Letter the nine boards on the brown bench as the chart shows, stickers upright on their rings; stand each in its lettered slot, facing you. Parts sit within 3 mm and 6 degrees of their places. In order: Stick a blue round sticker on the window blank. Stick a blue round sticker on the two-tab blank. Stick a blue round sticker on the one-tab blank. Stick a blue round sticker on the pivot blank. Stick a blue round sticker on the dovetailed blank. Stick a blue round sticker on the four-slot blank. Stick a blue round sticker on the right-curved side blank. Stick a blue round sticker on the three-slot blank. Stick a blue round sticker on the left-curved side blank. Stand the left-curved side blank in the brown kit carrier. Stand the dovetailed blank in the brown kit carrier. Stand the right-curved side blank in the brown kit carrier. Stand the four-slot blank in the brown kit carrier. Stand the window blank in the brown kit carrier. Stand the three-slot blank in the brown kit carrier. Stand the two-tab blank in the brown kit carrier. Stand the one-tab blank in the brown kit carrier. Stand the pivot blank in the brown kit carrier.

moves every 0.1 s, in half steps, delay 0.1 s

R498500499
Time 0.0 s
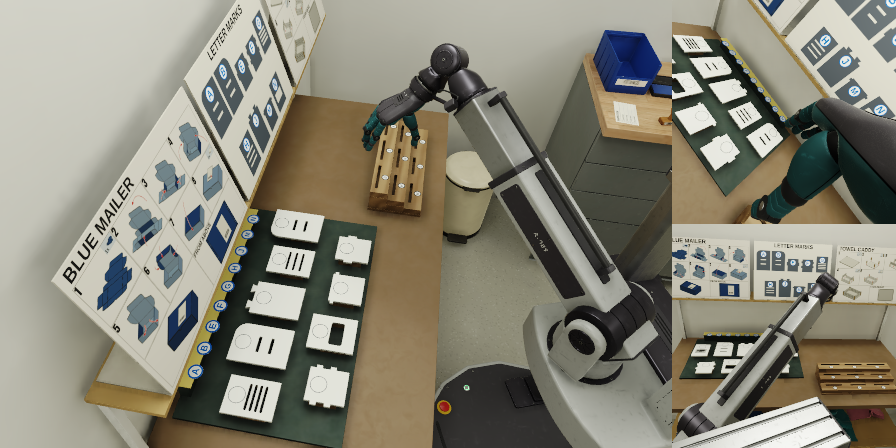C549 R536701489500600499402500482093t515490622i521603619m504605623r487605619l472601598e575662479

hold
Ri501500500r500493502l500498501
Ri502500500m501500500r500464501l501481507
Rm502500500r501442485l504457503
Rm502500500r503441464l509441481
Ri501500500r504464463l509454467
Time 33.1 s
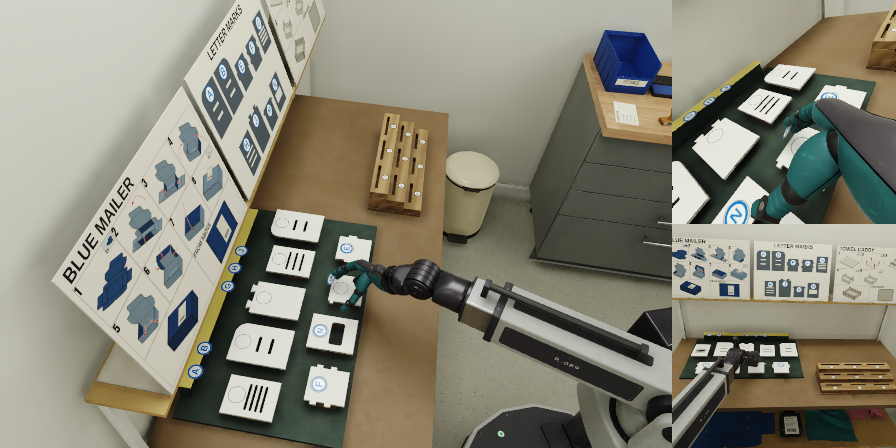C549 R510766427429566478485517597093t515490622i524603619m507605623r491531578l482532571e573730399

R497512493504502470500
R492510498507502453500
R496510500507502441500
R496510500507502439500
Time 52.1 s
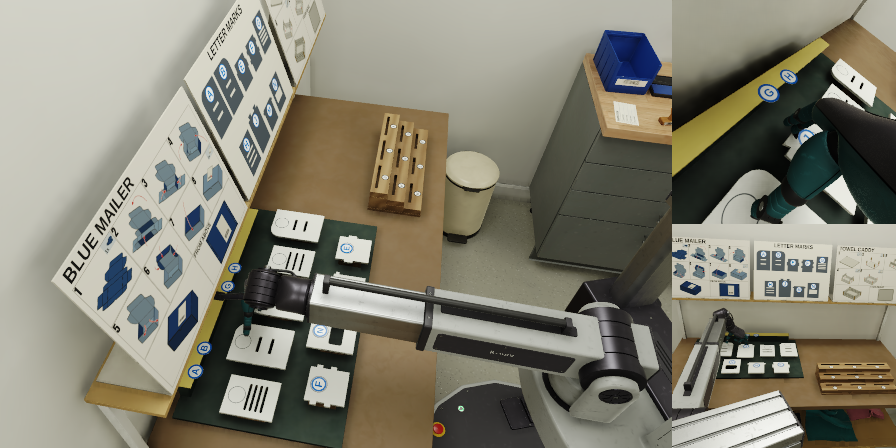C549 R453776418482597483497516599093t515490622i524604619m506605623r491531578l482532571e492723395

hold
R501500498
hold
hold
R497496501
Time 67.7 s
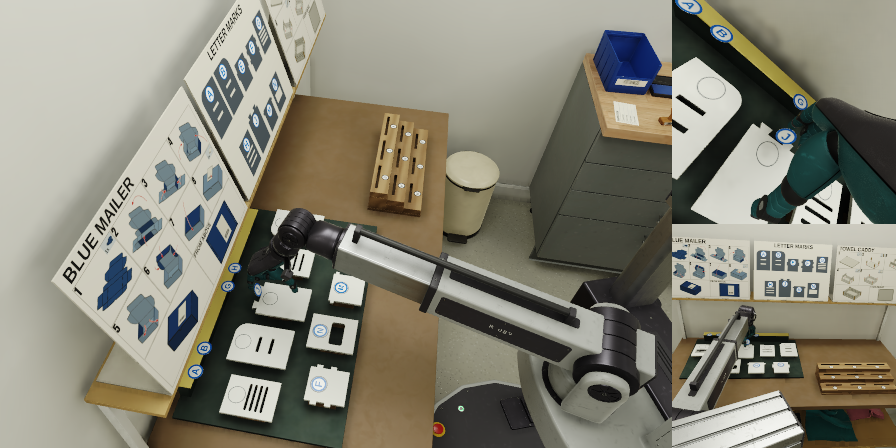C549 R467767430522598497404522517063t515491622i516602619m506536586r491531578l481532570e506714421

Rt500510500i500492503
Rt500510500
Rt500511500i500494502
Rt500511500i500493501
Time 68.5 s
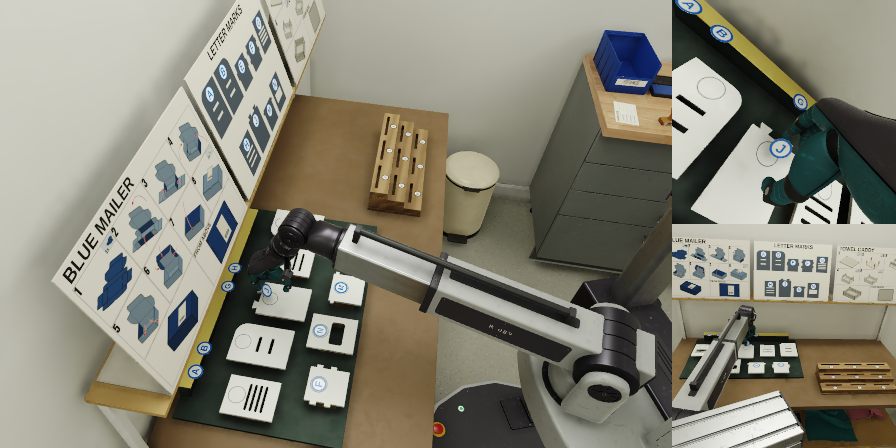C549 R467767430522598497404522517031t514514622i515583623m506536586r491531578l481532570e506714421

Rt500504500i500493500
Rt500505500i500494500
Rt500506500i500495500
Rt500499499i500493499r500500499l501500500
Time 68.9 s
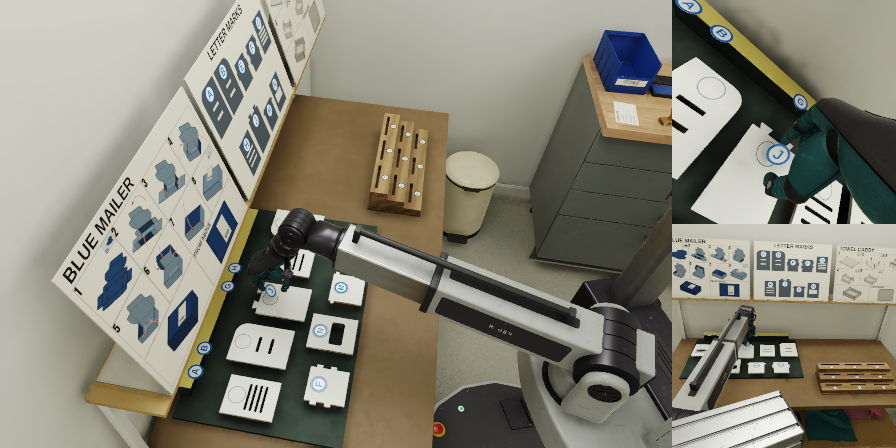C549 R467767430522598497404522517021t515519622i515574623m506536586r491531578l481532570e506714421

Rt501505498i501490498m500499497r501499496l501500497
Rt500503500i500501500m500500501r500500499l501500500
Rm500500501r500500501
hold
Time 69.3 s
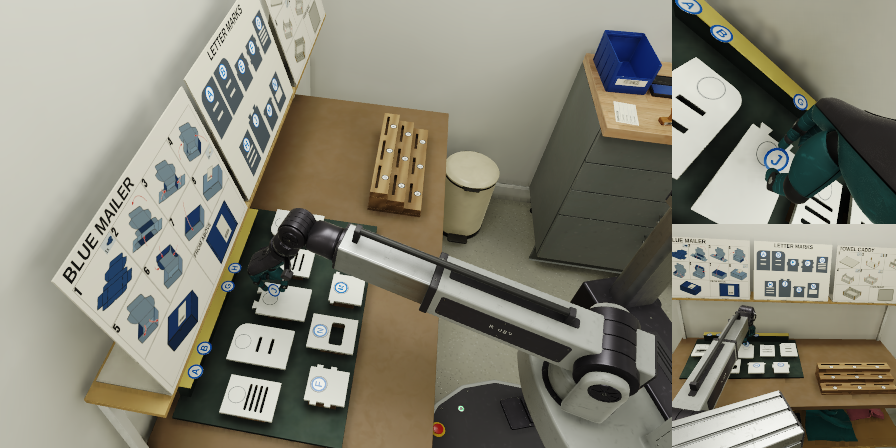C549 R467767430522598497404522517014t515523622i516568623m506536586r491531577l482532569e506714421

hold
hold
R496502500498502499500t500502500i500498500
R493506500499504497500t500505500i500495500
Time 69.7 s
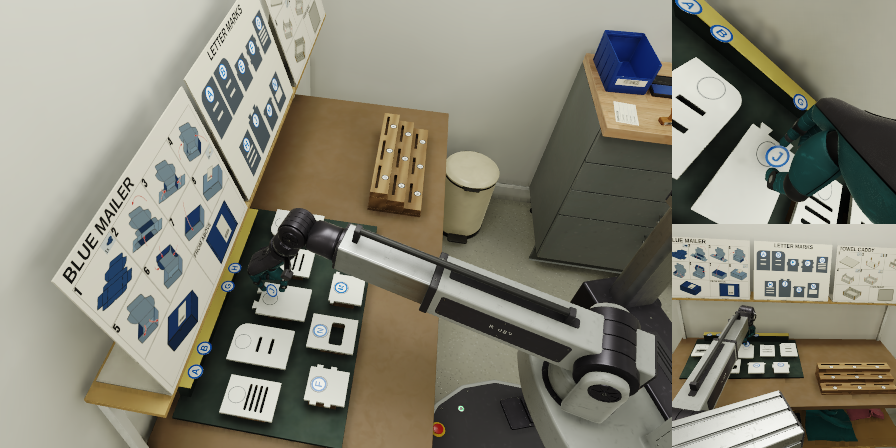C549 R466767430522598496404522518014t515524622i515571623m506536587r491531578l482532570e506714422

R493508500500506496500t500505500i500494500
R494508499499506495500t500505500i500494499
R492508498498504496500t500505500i501495499
R491508499498504496500t500502500i500499500
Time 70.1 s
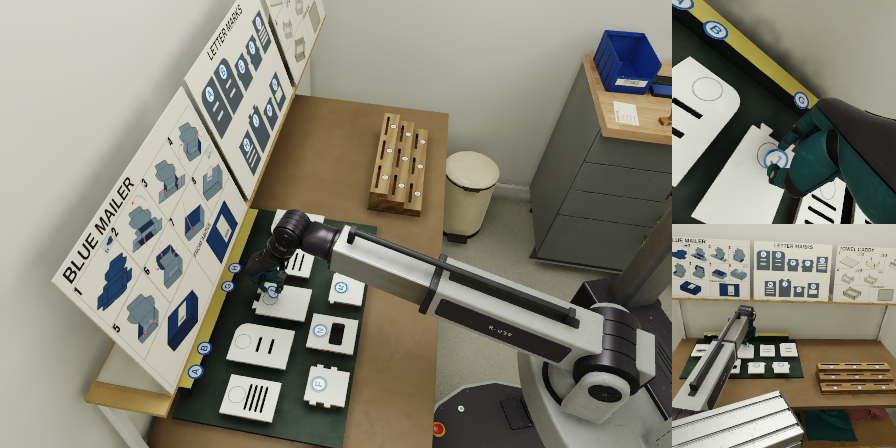C549 R465769430525597495406525521005t515530622i515564622m506536587r491531578l482532570e503714421

R491508499500506496500t500503499i500499500m500500499r500500498
R491508499500506496500t501507497i501494499m500499496r500499496l501500497
R493508500499506495500t501511496i502489497m500498496r500499496l502499496
R493506500t501510497i502490498m500498496r500499496l502499496
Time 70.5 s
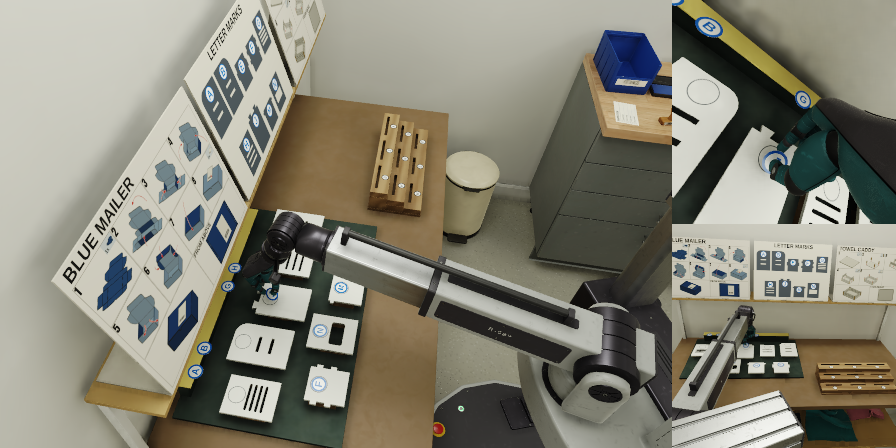C549 R464771430527596493407528525000t516536620i516559622m506535584r491531576l482532568e500715421

R496504500499502497500t500507498i501493498m500498496r500499496l502499496
Rt500505499i500495499m500498496r500499496l501499496
Rt500505500i500496499m501499496r500499496l501499496
Rt500503500i500498499m501499496r500499496
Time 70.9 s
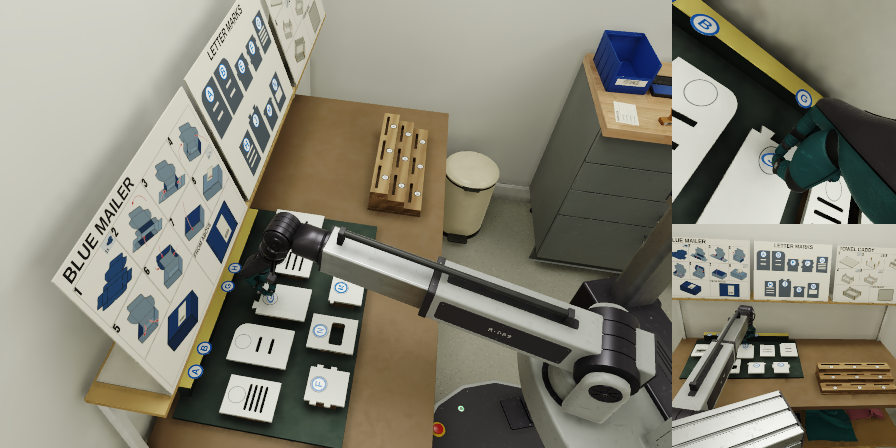C549 R463771430529595492408530526000t516541620i517553620m506533580r492529572l484530562e498716421

Rt499502501i500499500m500499496r500499496l500501499
R501500498t499501501i500499500m500500497r500500497l500501501
R504498500i500501500m500501500r500501500l500501503
R505498499i500499500m500501503r500501502l500501505
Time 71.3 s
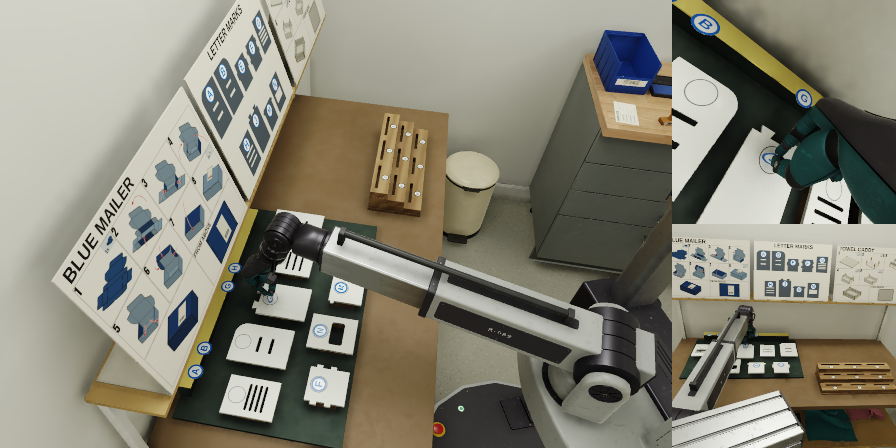C549 R464771430529595492408530526000t515541621i517554621m507533577r492529569l483530561e499716421

R505500499i500499500l500500502
R503500499t500501500m500499500r500500499l500500499
Rt500499500i500501500m500499498r500499498l500500498
Rr500499498l500500498
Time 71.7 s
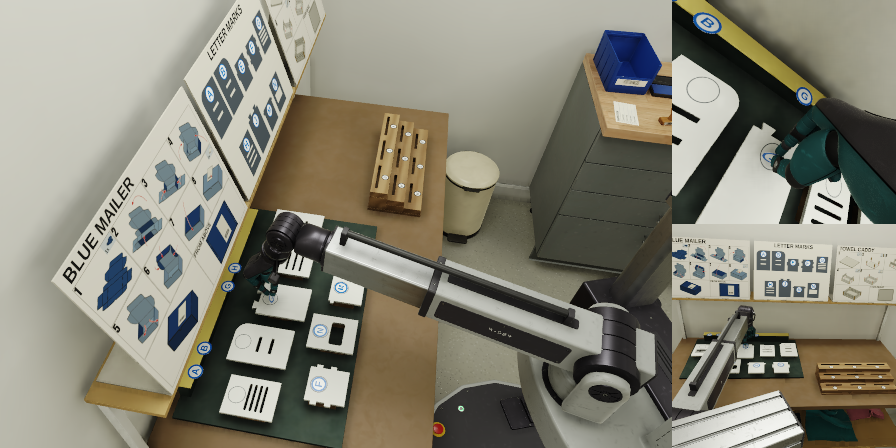C549 R465771430529595492408530526000t516540622i517555621m507533578r492529571l483531562e500716421

Rt500499499
Rt500499500i500501501
Rt500497500i499503501
Rt500493500i499507501m500501503r500501502l500500502
